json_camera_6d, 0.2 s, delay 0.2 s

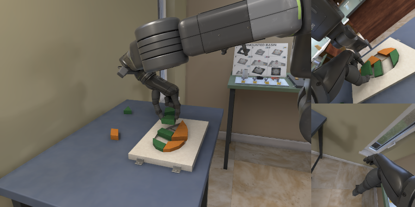R 403 -260 1109, 3 94 33, -76 -19 62, 96, tips 15 -12 123, 21 106 124, 4 106 125, -13 107 122, -28 104 102. L 45 40 709, 18 96 22, -89 6 46, 23, tips 16 -20 125, 15 -72 125, 6 -45 63, -10 -43 56, -22 -42 51. Camera 1201, -3 -94 -33
{"right": {"position": [0.403, -0.260, 1.109], "rotation": [-0.648, 0.270, -0.712, -0.761, -0.192, 0.619], "gripper": 0.096, "thumb": [0.015, -0.012, 0.123], "index": [0.021, 0.106, 0.124], "middle": [0.004, 0.106, 0.125], "ring": [-0.013, 0.107, 0.122], "little": [-0.028, 0.104, 0.102]}, "left": {"position": [0.045, 0.040, 0.709], "rotation": [-0.426, 0.277, -0.861, -0.887, 0.061, 0.458], "gripper": 0.023, "thumb": [0.016, -0.020, 0.125], "index": [0.015, -0.072, 0.125], "middle": [0.006, -0.045, 0.063], "ring": [-0.010, -0.043, 0.056], "little": [-0.022, -0.042, 0.051]}}

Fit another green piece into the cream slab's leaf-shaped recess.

{"right": {"position": [0.403, -0.260, 1.108], "rotation": [-0.648, 0.270, -0.712, -0.761, -0.193, 0.619], "gripper": 0.096, "thumb": [0.015, -0.012, 0.123], "index": [0.021, 0.106, 0.124], "middle": [0.004, 0.106, 0.125], "ring": [-0.013, 0.107, 0.122], "little": [-0.028, 0.104, 0.102]}, "left": {"position": [0.048, 0.048, 0.707], "rotation": [-0.540, 0.252, -0.803, -0.826, 0.027, 0.564], "gripper": 0.008, "thumb": [0.017, -0.031, 0.123], "index": [0.016, -0.061, 0.124], "middle": [0.006, -0.044, 0.063], "ring": [-0.011, -0.042, 0.056], "little": [-0.021, -0.041, 0.052]}}
